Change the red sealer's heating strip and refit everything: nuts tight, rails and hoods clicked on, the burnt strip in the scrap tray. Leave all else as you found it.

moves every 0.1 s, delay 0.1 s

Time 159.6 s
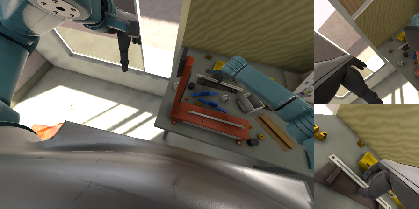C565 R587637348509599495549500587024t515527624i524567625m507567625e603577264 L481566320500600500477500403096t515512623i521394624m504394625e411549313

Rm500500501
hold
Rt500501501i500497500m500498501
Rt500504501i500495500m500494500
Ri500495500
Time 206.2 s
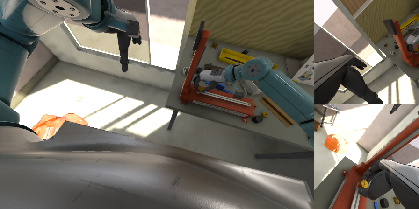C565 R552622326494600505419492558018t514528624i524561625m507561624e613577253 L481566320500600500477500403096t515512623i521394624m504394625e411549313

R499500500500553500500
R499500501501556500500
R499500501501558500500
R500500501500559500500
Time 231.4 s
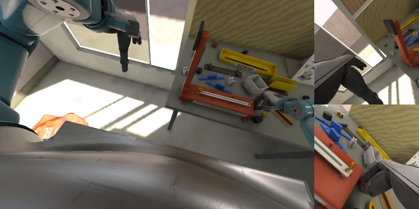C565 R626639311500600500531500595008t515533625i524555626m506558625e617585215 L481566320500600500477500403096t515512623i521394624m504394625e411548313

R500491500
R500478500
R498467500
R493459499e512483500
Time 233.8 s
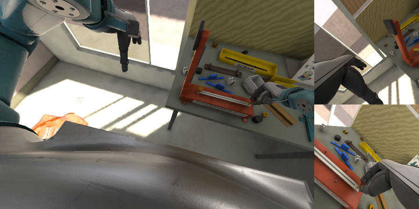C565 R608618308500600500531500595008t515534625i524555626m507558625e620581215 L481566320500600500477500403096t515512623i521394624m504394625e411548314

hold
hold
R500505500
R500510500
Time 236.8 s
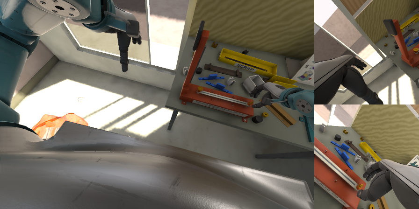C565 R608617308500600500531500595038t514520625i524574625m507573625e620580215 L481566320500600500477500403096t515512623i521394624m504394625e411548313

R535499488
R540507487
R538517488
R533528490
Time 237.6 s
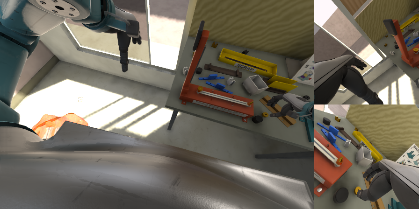C565 R632628300499600500531500595038t515520625i524574625m507573625e624573205 L481566320500600500477500403096t515512623i521394624m504394625e411548313

R504509499
hold
hold
hold
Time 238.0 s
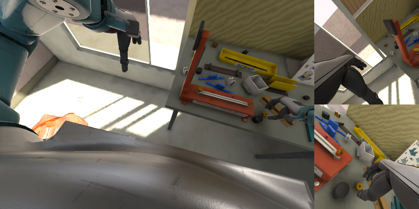C565 R635633300500600500531500595038t515520625i524574625m507573625e623575205 L481566320500600500477500403096t515512623i521394624m504394625e411548313

hold
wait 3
R500508500t501507500i500496500m500495500
R500516500
R500515500499500500500i500496500m500495500
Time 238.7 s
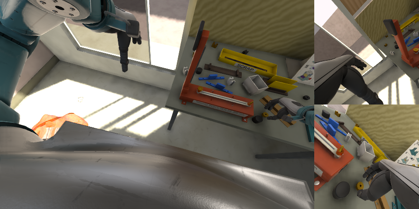C565 R635635300500600500531500595033t515523625i524572625m507571625e622575205 L481566320500600500477500403096t515512623i521394624m504394625e411548313

R500509500t500505500i500496500m500495500
R500505500t500505500i500496500m500495500
Rt500505500i500496500m500495500
R500500500t500505500i500496500m500495500
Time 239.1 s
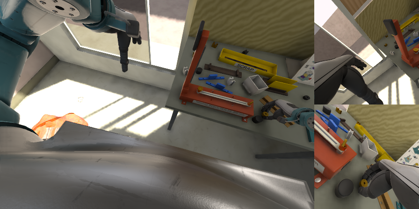C565 R635639300500600499531501595022t515529625i524567625m507565625e621578206 L481566320500600500477500403096t515512623i521394624m504394625e411548313

Rt500500499i500496500m499500500
Ri500496500
Rt500505499i499500500m500497499
Rt500510498i499499499m500496498
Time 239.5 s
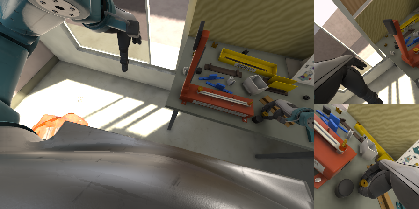C565 R635639300500600499531501595020t515528624i524564625m506564625e621578206 L481566320500600500477500403096t515512623i521394624m504394625e411548313

Rt500508499i499500500m500497499
hold
Ri500498499m500496499
R500496500i500497499
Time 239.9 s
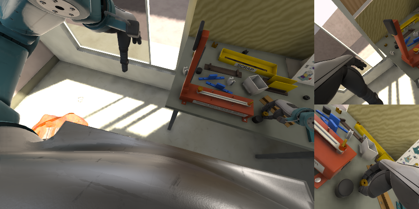C565 R635639300500600500531501595018t515531625i523565626m506564625e621578206 L481566320500600500477500403096t515512623i521394624m504394625e411548313

R499490501
R494477502
R487464504
R481457506
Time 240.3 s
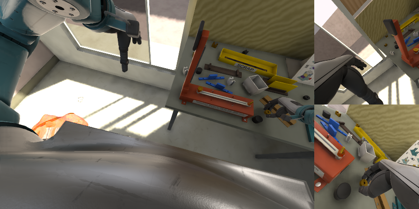C565 R633632300500600500531500595018t515531625i524565625m506563625e622576205 L481566320500600500477500403096t515512623i521394624m504394625e411548313

R476456508
R468464511500500500500t501507498
R461475513t501508498
R462491513
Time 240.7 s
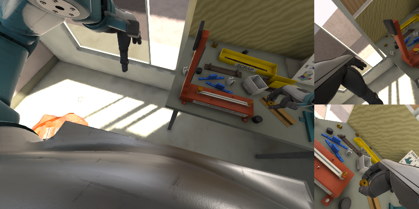C565 R621615304500600500531500595018t515531625i524565625m506563625e625572208 L481566320500600500477500403096t515512623i521394624m504394625e411548314

R468503511m500495498
R478507507t500507498
R488505504
R495502502
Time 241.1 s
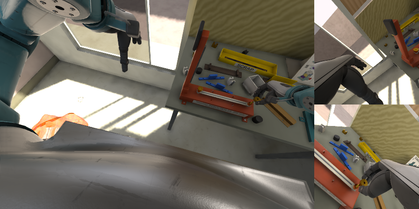C565 R609616308500600499531500595018t516531625i524565625m506563625e622579215 L481566320500600500477500403096t515512623i521394624m504394625e411548313

hold
hold
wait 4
R500501498
R500502496
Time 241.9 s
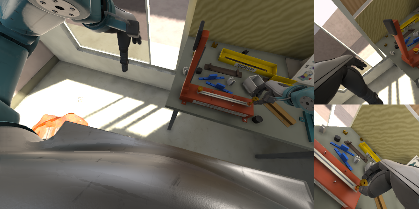C565 R608616308500600500531500595018t516531624i524565625m506563625e621580216 L481566320500600500477500403096t515512623i521394624m504394625e411548313

R500503497501500500500
R500503498
R500504500
R500504500
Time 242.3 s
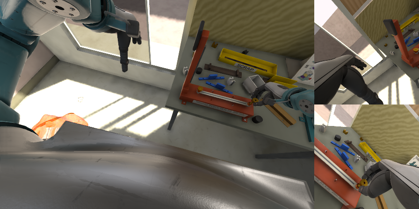C565 R608617307500600500531500595018t516531624i524565625m506563625e621580214 L481566320500600500477500403096t515512623i521394624m504394625e411548313

R500503500
hold
hold
R500504500
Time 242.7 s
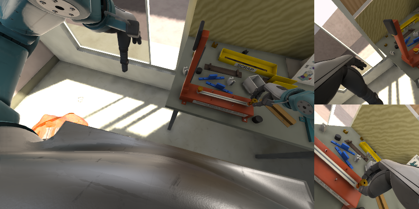C565 R609618307500600500531500595018t516531624i524565625m506563625e621580214 L481566320500600500477500403096t515512623i521394624m504394625e411548313

R500508500
R500508500
R500505500
hold
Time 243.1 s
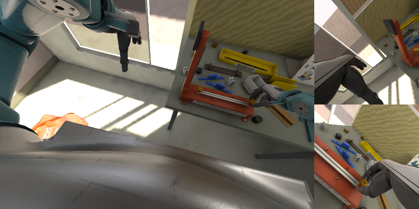C565 R609621307500600500531500595018t516531624i524565625m506563625e620581213 L481566320500600500477500403096t515512623i521394624m504394625e411548313

hold
R500501502499520500500t500508498i499496499
R501501503499540500500t500509498m500494498
R501500503500549500500t501510498
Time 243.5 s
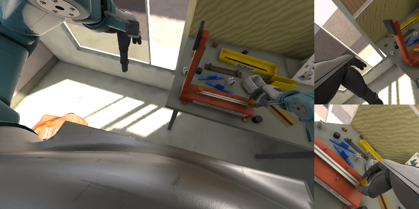C565 R609621307500600500541500591018t515531624i524565625m506563625e618584215 L481566320500600500477500403096t515512623i521394624m504394625e411548314

R501500502501550499500i500497499
R501500501500550499500
R501500501500547499500
R501500501500530499500
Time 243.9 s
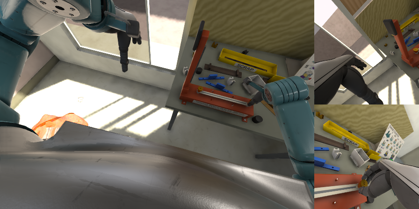C565 R609621308500600500590500543018t514529625i524563625m507561625e604596230 L481566320500600500477500403096t515512623i521394624m504394625e411548314

hold
Rt504512497i500499500m499496499
hold
R501499503501501500500t503509498m500497499
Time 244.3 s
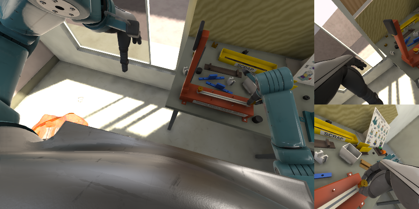C565 R609621308500600500598500518018t514529625i524563625m506561625e599598236 L481566320500600500477500403096t515512623i521394624m504394625e411548314

R501495508503503499500t501503500i500499500m500499500e466516509
R502498503501506500500t499499500i500500499m501500500e433528513
R501502497498502500500t500500499i500502500m501501500e444521507
R501503496498493499500t500500499i500503500m500501499e477509496
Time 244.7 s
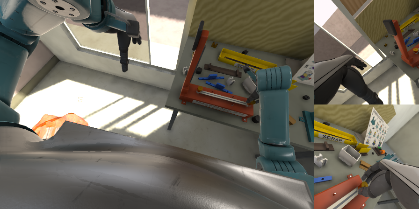C565 R609620309500600502599500513021t514527626i524562625m506563626e585604239 L481566320500600500477500403096t515512623i521394624m504394625e411548314

R502502498500473499500t500498500i500504501m500502499
R501501500500454500500t500494500i500506501m500506500
R500500500500445500500i500506500m500506500e540492457
R499500501500444500500t501497499i500503500
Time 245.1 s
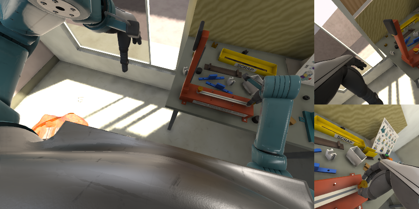C565 R609621308500600500588500547026t514525625i524567625m507566625e584607231 L481566320500600500477500403096t515512623i521394624m504394625e411549313

R499500500500443500500t501500499
R499499500500443501500m500501500
R499499500500443501500t500501500
R500500500501444501500
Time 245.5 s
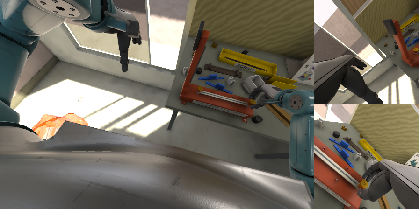C565 R608621308501600499525501597032t515522624i524570625m507570625e602598217 L481566320500600500477500403096t515512623i521394624m504394625e411549313

R500499500501444502500t500501500e529473510
R500499500500444502500
R500499501500444501500
R500499500500444500500
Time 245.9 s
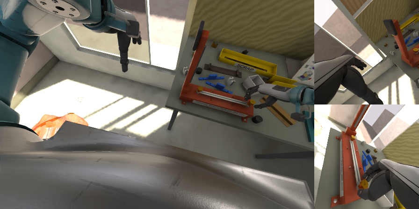C565 R608622308500600499446501584032t515523624i524570625m507570625e615587221 L481566320500600500477500403096t515512623i521394624m504394625e411548314

R500499500500443500500
R500499500500443501500
R499499500500444501500e496479549
R499499500500444500500e498471545
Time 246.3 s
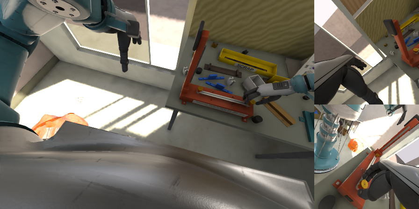C565 R608621308500600500401500516032t515523624i524570625m507570625e617580240 L481566320500600500477500403096t515512623i521394624m504394625e411548313

R500500499500444499500e498466541
R501500499500444499500e496467536
R501500499500444500500e494470531
R502500500500448500500e494473524
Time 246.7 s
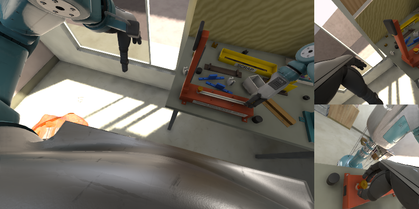C565 R608621307500600500421500439032t515523624i524570625m507570625e615567257 L481566320500600500477500403096t515512623i521394624m504394625e411548313

R501500500500467500500
hold
R500501499500498500500
hold
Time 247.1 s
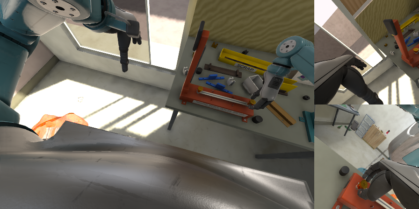C565 R608621307500600500460500408032t515523624i524570625m507570625e614560264 L481566320500600500477500403096t515512623i521394624m504394625e411548313

Rt500502500i500498500m500497500
Rt500505500i500496500m500495500
Ri500496500m500495500
Rt500504500i500496500m500495500
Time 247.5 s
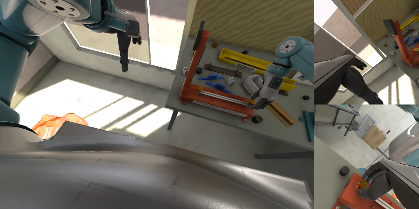C565 R608621307500600500460500408026t515526624i524567625m507567625e614560264 L481566320500600500477500403096t515512623i521394624m504394625e411548313

Rt500501500i500496500m500495500
Rt500499500i500496500m500495500
Ri500496500m500495500
Ri500496500m500500499
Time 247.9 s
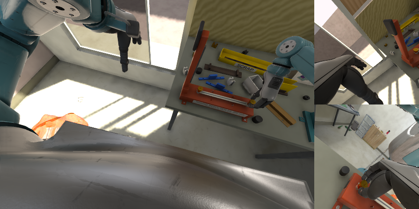C565 R608621307500600500460500408021t515526624i524562625m507562626e614560264 L481566320500600500477500403096t515512623i521394624m504394625e411548313

Ri500495500m500501499
Rt500501500i500499500m500498499
Rt501505499i499499499m500496499
Rt501507499i499498499m500495499
R500500500500504500500t501506499
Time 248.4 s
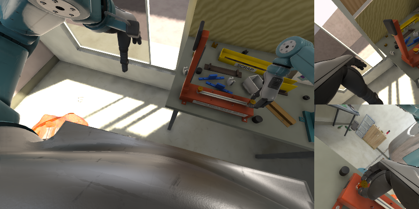C565 R608621307500600500460500408019t515527624i524561625m507561625e614560264 L481566320500600500477500403096t515512623i521394624m504394625e411548313

R500501500500523500500e507494495
R500501500500543500500t500507499i499497499m499495499
R500500501500554500500
R500501501500556500500t501508498i499496499m499495498
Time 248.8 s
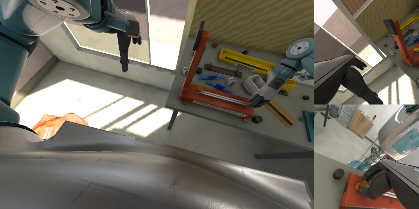C565 R608621307500600500426501433018t515528624i524561625m506561626e617559261 L481566320500600500477500403096t515512623i521394624m504394625e411548313

R500501501500556500500m500494498
R500501501501556500500t501509497i499495498m500494497
R501501501501557500500
R501500501501556501500t500509498e518488450
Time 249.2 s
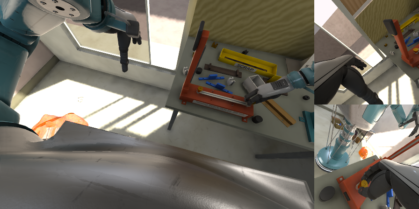C565 R608621308501600500400501509017t515528624i524560625m506560625e626560244 L481566320500600500477500403096t515512623i521394624m504394625e411549313

R501500501501554501500i499496499
R502501500501552500500
R502501500501546500500
R501500500501539500500
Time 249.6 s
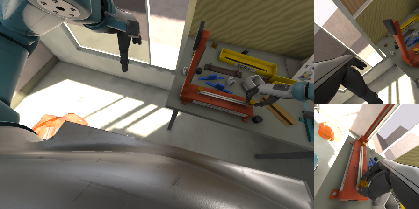C565 R608621308501600499435501576017t515528624i524561625m506561625e632555225 L481566320500600500477500403096t515512623i521394624m504394625e411549313

R501500500500535500500
R501501500500534500500
R501501500500534500500
R501500500501534500500e500501500
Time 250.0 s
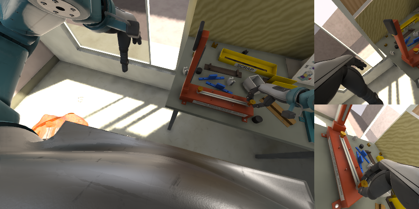C565 R608621308500600499481501598017t515528624i524561625m506561625e633551219 L481566320500600500477500403096t515512623i521394624m504394625e411549313

R501501500500537500500
R501500500500545500500
R501500500501553500500
R502500500501557500500
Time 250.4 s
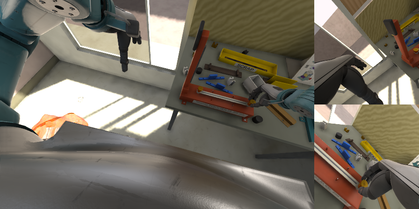C565 R608621308500600499540501592017t515528624i524561625m506561625e632554221 L481566320500600500477500403096t515512623i521394624m504394625e411548313

R502500500500557500500e484529538
R501500500500557499500t499509498
R501500499500550499500
R500500499500529499500
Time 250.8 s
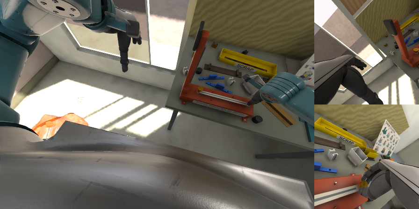C565 R609621308500600501594500533018t514528624i523560625m506560625e626566236 L481566320500600500477500403096t515512623i521394624m504394625e411548313

R500500499i500497499m500495498
R500500499499501500500t501507499i500498500m500496499
hold
Rt501507498m500495498
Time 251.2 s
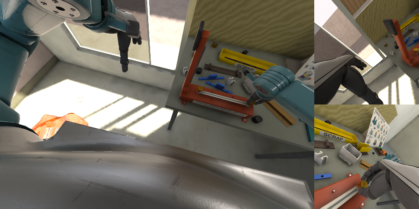C565 R609621308500600500599500517018t514528624i524560625m507561625e622570241 L481566320500600500477500403096t515512623i521394624m504394625e411549313

R501500499500501500500t500505499i500498499m500496499
R501500499500505500500t500501500i500499500m500499500
R500500500500506500500t500499500i500501500m500501500
R500500500500500500500t500499500i500502500m500502500
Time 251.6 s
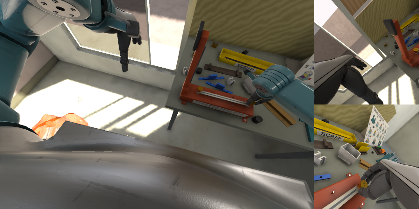C565 R609621308500600500599500513019t514526625i524560626m507561626e622571242 L481566320500600500477500403096t515512623i521394624m504394625e411549313

R500501500500488500500t500498500i500503500m500502500
R500501500500468500500t500498500i500503500m500503500
R500500501500452500500t500495500i500508500m500508500e522473465
R500500500500445500500t501497500
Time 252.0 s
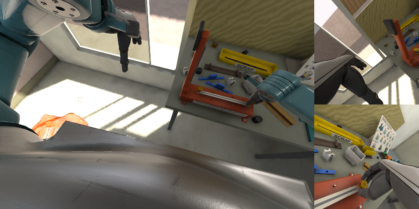C565 R609622308500600500591500542024t514524625i524564626m507564626e624568238 L481566320500600500477500403096t515512623i521394624m504394625e411549313

R499499500500443500500t501499500
R498500500500443501500t501501500
R499500500500446501500
R500499501501454501500e506477488
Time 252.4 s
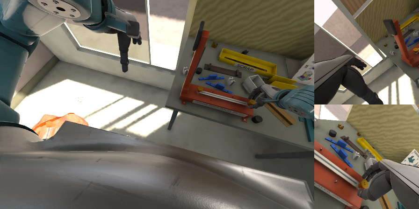C565 R608622308501600499532501595032t515523625i524570626m507570626e632556223 L481566320500600500477500403096t515512623i521394624m504394625e411549313

R500498501501461501500
R500498501500465501500
R500500500500467500500e501493504
R500500500501467500500
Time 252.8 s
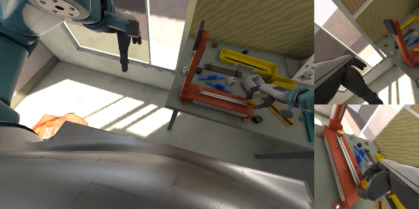C565 R608621308500600499475501597032t515523625i524570626m507570626e633549220 L481566320500600500477500403096t515512623i521394624m504394625e411548313

R500500501500467500500
R499500500499463500500
R499500500500457501500
R498500500500451501500
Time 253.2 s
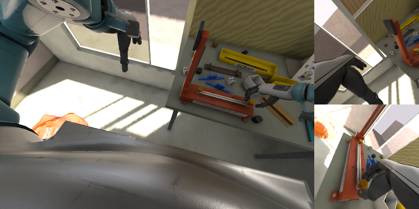C565 R609621308501600499431501572032t515523625i524570626m507570626e633550225 L481566320500600500477500403096t515512623i521394624m504394625e411549313

R498500499500447500500
R499499499500445500500
R500499500500444500500
R500500500500443500500e477504550
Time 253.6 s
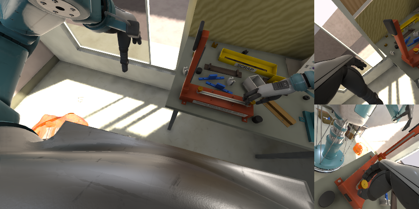C565 R608621308500600500400500503032t515523625i524570626m507570626e628556240 L481566320500600500477500403096t515512623i521394624m504394625e411548313

R500500499500443499500
R501500499500443498500
R501500499500443498500e480494533
R502500500499450498500
